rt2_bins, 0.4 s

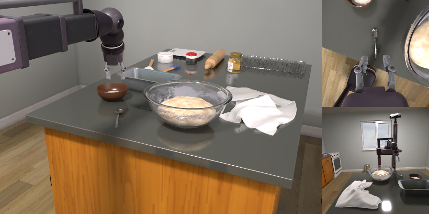R 790 1 1081, 32 15 -93, 42 -91 0, 33. Camera -74 -558 1393, 84 39 -38, 42 -91 1

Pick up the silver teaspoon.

0 128 128 96 128 128 128 134
